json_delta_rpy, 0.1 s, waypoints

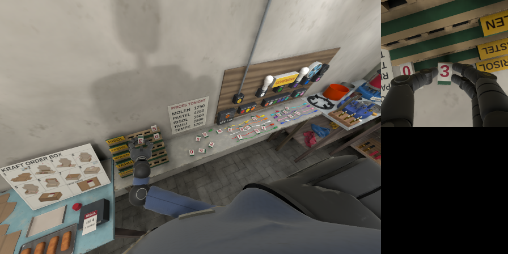R 673 102 213, 94 1 -34, 9 95 28, 29, tips 0 -26 176, 15 26 178, -15 26 178. Base. Head -21 49. Camera 127 -31 884, 61 -23 -75, -36 -93 0

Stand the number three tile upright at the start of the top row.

{"arm": {"position": {"x": -22.1, "y": -5.1, "z": 18.0}, "rotation": {"roll": 11.8, "pitch": -0.2, "yaw": -6.1}, "grip": 0.10, "thumb": {"thumb_x": 0.0, "thumb_y": 9.4, "thumb_z": -3.0}, "index": {"index_x": 0.0, "index_y": -10.0, "index_z": -2.8}, "middle": {"middle_x": 0.0, "middle_y": -9.1, "middle_z": -2.6}}, "base": {"forward": 0.4, "left": -0.2, "turn_left": 0.0}, "head": {"pan": 0.2, "tilt": -0.1}}
